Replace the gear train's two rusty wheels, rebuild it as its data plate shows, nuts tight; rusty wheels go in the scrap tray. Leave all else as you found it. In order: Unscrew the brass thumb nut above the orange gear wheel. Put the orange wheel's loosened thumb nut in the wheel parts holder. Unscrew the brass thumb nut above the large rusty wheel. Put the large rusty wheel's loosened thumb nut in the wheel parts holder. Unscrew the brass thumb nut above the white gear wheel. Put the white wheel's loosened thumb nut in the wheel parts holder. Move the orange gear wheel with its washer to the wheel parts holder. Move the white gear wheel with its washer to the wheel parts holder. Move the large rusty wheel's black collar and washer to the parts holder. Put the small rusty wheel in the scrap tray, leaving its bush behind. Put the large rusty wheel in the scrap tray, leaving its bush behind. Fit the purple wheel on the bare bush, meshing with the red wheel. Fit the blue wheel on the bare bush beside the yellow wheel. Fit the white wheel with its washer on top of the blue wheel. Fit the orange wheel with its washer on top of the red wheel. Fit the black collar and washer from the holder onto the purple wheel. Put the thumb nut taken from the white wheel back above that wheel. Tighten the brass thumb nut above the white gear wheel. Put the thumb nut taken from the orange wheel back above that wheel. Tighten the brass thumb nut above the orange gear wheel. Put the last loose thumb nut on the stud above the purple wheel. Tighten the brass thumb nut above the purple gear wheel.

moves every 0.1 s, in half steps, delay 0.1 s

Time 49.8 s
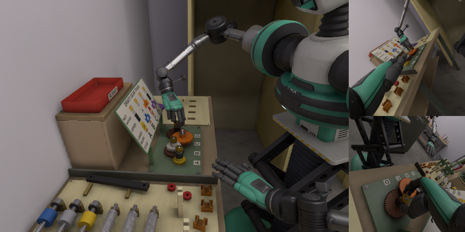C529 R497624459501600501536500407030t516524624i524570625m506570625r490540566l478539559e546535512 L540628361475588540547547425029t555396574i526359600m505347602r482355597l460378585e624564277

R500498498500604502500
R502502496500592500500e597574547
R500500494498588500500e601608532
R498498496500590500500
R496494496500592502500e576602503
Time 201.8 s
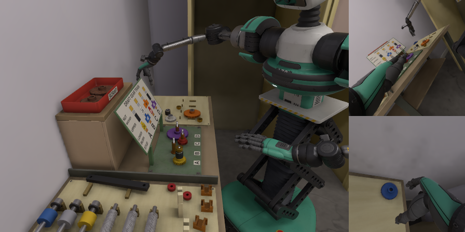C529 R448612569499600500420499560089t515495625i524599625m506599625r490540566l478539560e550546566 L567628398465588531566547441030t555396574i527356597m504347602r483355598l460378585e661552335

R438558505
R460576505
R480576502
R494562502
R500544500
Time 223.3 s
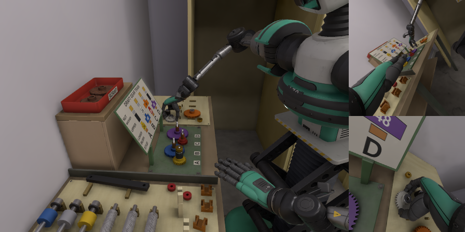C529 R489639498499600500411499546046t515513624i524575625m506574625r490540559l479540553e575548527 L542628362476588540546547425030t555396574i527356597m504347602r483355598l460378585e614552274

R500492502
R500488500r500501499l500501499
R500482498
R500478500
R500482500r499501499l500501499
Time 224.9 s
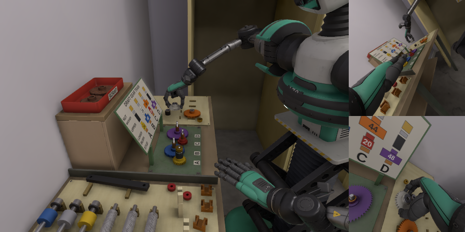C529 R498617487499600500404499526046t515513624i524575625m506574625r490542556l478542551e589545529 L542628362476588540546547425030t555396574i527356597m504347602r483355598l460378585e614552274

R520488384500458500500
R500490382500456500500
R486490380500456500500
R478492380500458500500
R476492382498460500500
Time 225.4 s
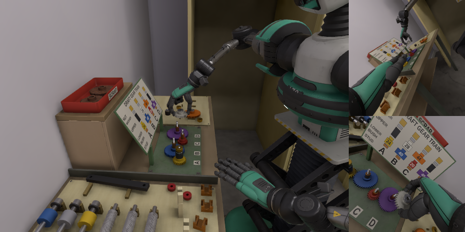C529 R500614461499600500400499494046t515513624i524575625m506574625r490542556l478542551e578546528 L542628362476588540546547425030t555396574i527356597m504347602r483355598l460378585e614552274

R476492384498464500500
R476496388500468500500e401506453
R478504396500472500500
R483516428500482500500
R493526462498490500500
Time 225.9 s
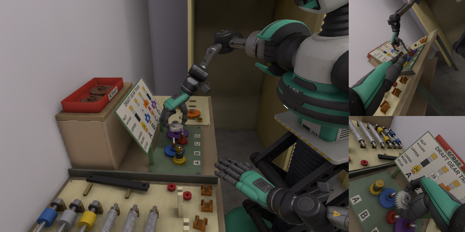C529 R494614433499600500407500464046t515513624i524575625m506574625r490542556l478542551e553549518 L542628362476588540546547425030t555396574i527356597m504347602r483355598l460378585e614552274

R498520490
R500508500
hold
hold
hold
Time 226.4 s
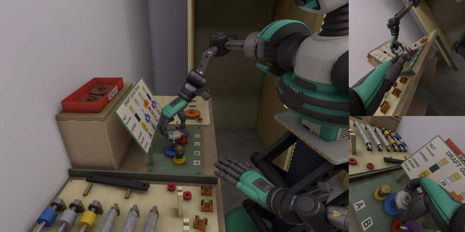C529 R493618428499600499408499460046t515513624i524575625m506574625r490542556l478542551e549551515 L542628362476588540546547425030t555396574i527356597m504347602r483355598l460378585e614552274

R502500498
R502504498
R502512498
R502520498
R502524498
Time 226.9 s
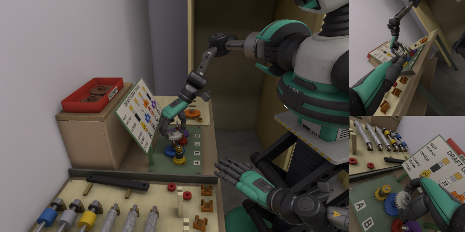C529 R493619427499600499408499460046t515513624i524575625m506574625r490542556l478542551e549551514 L542628362476588540546547425030t555396574i527356597m504347602r483355598l460378585e614552274

R502524500
R500518500
R500510500
R500506500
R498504502
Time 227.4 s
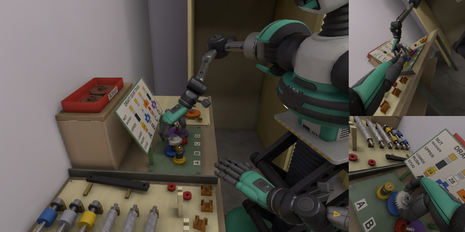C529 R494624427499600499408499460046t515513624i524575625m506574625r490542556l478542551e548553514 L542628362476588540546547425030t555396574i527356597m504347602r483355598l460378585e614552274

R496504502
R496504502
R500504500
R500504500
hold
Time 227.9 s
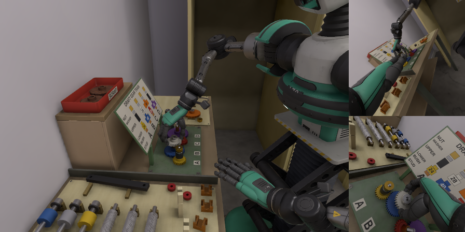C529 R493626427500600499408499460046t515513624i524575625m506574625r490542556l478542551e548553513 L542628362476588540546547425030t555396574i527356597m504347602r483355598l460378585e614552274

hold
hold
R502510500
R502520500
R502524500
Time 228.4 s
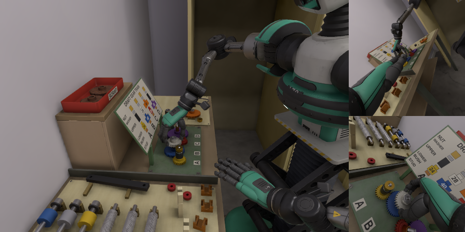C529 R493627427499600499408499460046t515513624i524575625m506574625r490542556l478542551e548554513 L542628362476588540546547425030t555396574i527356597m504347602r483355598l460378585e614552274

R500520500t502514499i499493499m500493499
R500512500t501505500i500498500m500498500
Rt500499500i500501500m500501500
Rt499499500i500501500
Rt499499500i500502500m500502500
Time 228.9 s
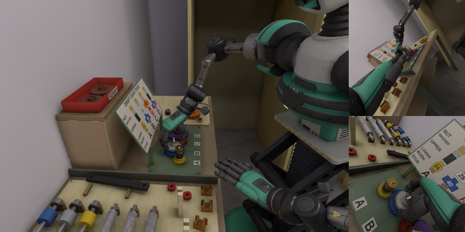C529 R493631427499600499408499460049t515512625i524576626m506576626r490542556l478542551e547555512 L542628362476588540546547425030t555396574i527356597m504347602r483355598l460378585e614552274

Rt500498500i500502500m500502500
Rt500495500i500507500m500508500r500499501l500499501
Rt500493500i500509500m500510500r501497503
Rt500496500i500508500r500498506l501498505
Rt500499500l501499503
Rt500501500l501499506
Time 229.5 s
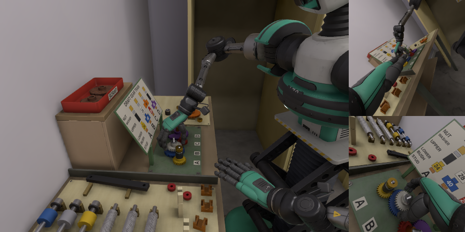C529 R493631427499600499408499460065t515505625i524586626m506586626r490540560l478540554e547555512 L542628362476588540546547425030t555396574i527356597m504347602r483355598l460378585e614552274

Rr500500502
Rr500500502l500499504
Rr500500502l500500502
Rr500500502l500500501
Rr500500502
R502488500
R502470500
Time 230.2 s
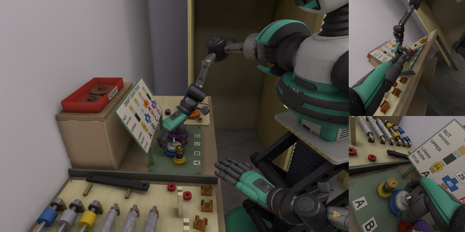C529 R493631427499600499408499460065t515506625i524587626m506587626r490540565l478539559e547555512 L542628362476588540546547425030t555396574i527356597m504347602r483355598l460378585e614552274

R502442504t500494500i500507500m500507500
R502418508502502498500t500488500i500512500m500512500e512468514
R508416530502506498500t500486500i500514500m500515500e530466526
R519438564500510500500t500490499e563472541
R527468596500514500500i500504499
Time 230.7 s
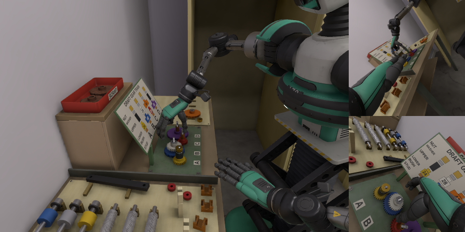C529 R494617429500600500408500462087t515496625i524599626m506598626r490540566l478539559e550550516 L542628362476588540546547425030t555396574i527356597m504347602r483355598l460378585e614552274

R532488612500516500500
R532500614500518498500
R532504612500520498500i500503499
R530504610500520498500
R530504612500520500500
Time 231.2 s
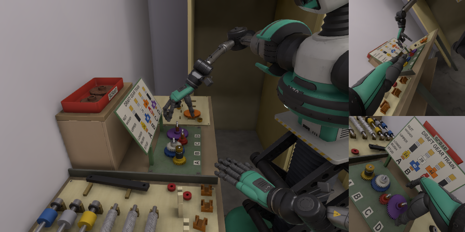C529 R501613456500600500403500475095t514491624i524599626m506603626r490540566l478539559e577547527 L542628362476588540546547425030t555396574i527356597m504347602r483355598l460378585e614552274

R532504614500522500500e612492504
R532504612500522500500
R530506610500522500500
R530506612500520498500
R532506612500520498500
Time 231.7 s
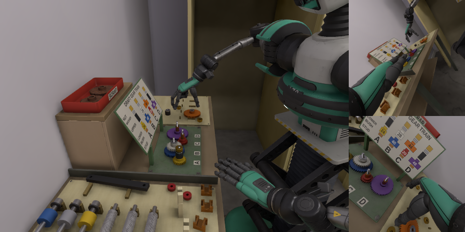C529 R509614483499600499400499493095t514491624i524600626m506603626r490540566l478539559e604543528 L542628362476588540546547425030t555396574i527356597m504347602r483355598l460378585e614553274

R534508612500518500500e566484479
R533526592502516500500e550492483
R529552560500514500500e524506492
R518566526500512500500
R508558510
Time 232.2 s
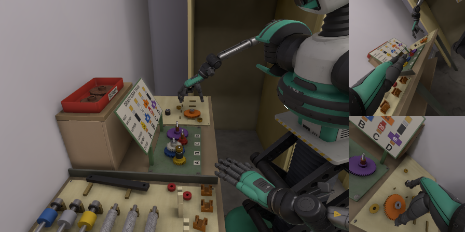C529 R517620507500600500400500508095t514491624i524600626m506603626r490540566l478539559e618540524 L542628362476588540546547425030t555396574i527356597m504347602r483355598l460378585e614553274

R502540500
R500518500
hold
hold
hold
R500510500
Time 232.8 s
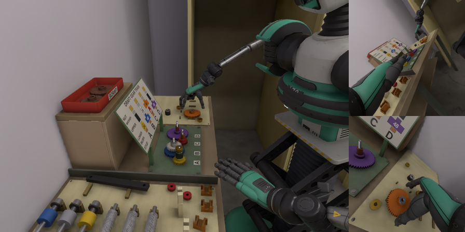C529 R518628508500600500401500511095t514491624i524600626m506603626r490540566l478539559e616543525 L542628362476588540546547425030t555396574i527356597m504347602r483355598l460378585e613552274

R498524500
R498534500500498500500
R498536502
R498532502
R498524500
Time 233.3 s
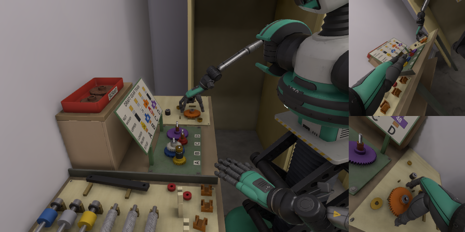C529 R518634508500600500401500510095t514491624i524600626m506603626r490540566l478539559e613544526 L542628362476588540546547425030t555396574i527356597m504347602r483355598l460378585e613552274

hold
R502504500
hold
Rt501507500i500499499m500496499
Rt501513500i500493499m500490499
Rt500513500i500493499m500489500
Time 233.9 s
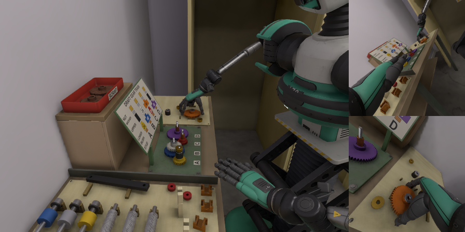C529 R518637508500600500401500510093t515492624i524599626m506602626r490540566l478539559e612546526 L542628362476588540546547425030t555396574i527356597m504347602r483355598l460378585e614552274

Rt500505500m500487500
Rt499501501i500506500m500496501
Rt500518501i499495502m500493500r500500499l501500499
Rt501536498i499487502m500486499r500500497l501500497
R500500500t502548493i499478500m500480497
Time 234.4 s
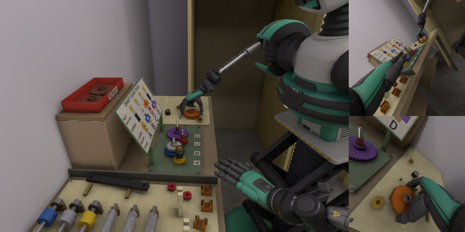C529 R518637508500600500401500510079t515500625i523595627m506593626r490540565l479539559e612546526 L542628362476588540546547425030t555396574i527356597m504347602r483355598l460378585e613552274

Rt502545493m500478497r500500497
Rr500500497l500500498
Rl500500498
Rr500500497l500501498
hold
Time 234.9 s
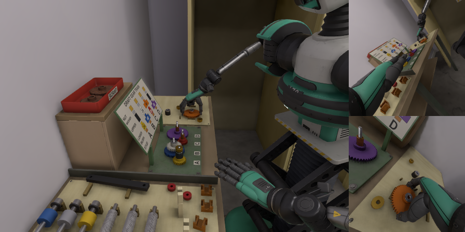C529 R518638508500600500401500510077t515502625i524594626m506594625r490540561l479540555e612546526 L542628362476588540546547425030t555396574i527356597m504347602r483355598l460378585e613552274

Rr500501497l501501498
hold
R500498500i498481501r500501498l500501498
R500496500
R500490500
R500474500r500501499l500501499e514494496
R500456498e518488494
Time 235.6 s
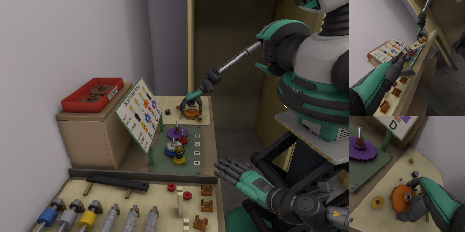C529 R518637509500600500401500510077t515503625i524595626m506594625r490541557l478542552e612545526 L542628362476588540546547425030t555396574i527356597m504347602r483355598l460378585e613552274

R500436492e522482492
R494420482t503542493i498480501r499502499e518478494
R483420458e498490498
R471428430e474504506
R461452407e444520515
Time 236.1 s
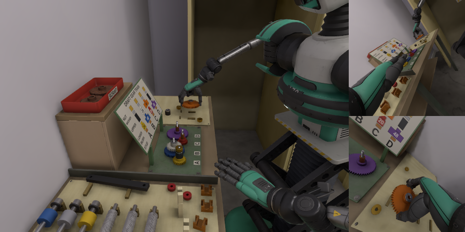C529 R516621503500600500401500510077t516503625i524595626m506594625r490543556l478542551e616542525 L542628362476588540546547425030t555396574i527356597m504347602r483355598l460378585e614552274

R456468397
R460482393
R468484390
R476486388
R482486386
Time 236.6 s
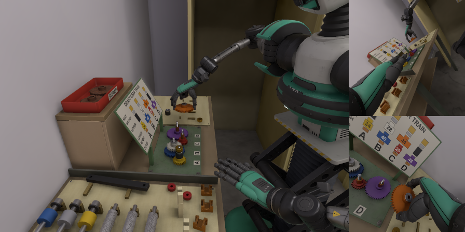C529 R506615477500600500401500510077t516503625i524595626m506594625r490543556l478542551e597546529 L542628362476588540546547425030t555396574i527356597m504347602r483355598l460378585e614553274

R488486384500502500500
R492488384
R494498390
R497508402e385504452
R497520434t501542493
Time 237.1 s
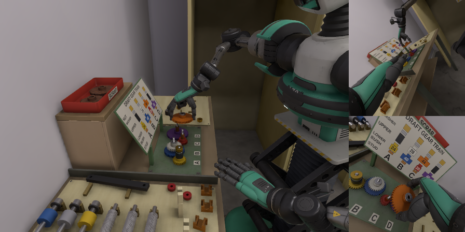C529 R503614449500600500401500511077t516503625i524595626m506594625r490543556l478542551e566548524 L542628362476588540546547425030t555396574i527356597m504347602r483355598l460378585e614552274

R498526468
R502522492
hold
hold
hold
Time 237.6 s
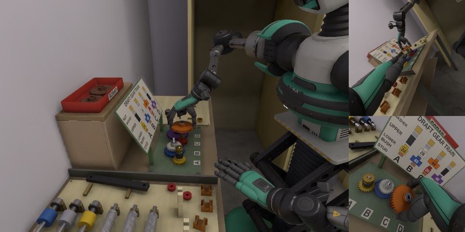C529 R503619443500600500401500511077t516503625i524595626m506594625r490543556l478542551e555549519 L542628362476588540546547425030t555396574i527356597m504347602r483355598l460378585e614552274

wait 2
R502500500
R504504500
R504512500
R502516500
R502522498t500542493i498479500
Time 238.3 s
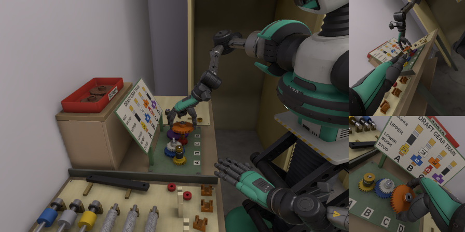C529 R503620443500600500401500511077t516503625i524595626m506594625r490543556l478542551e555549519 L542628362476588540546547425030t555396574i527356597m504347602r483355598l460378585e614552274

R502522498
R502518498
R500510500
R500504500
R500502502
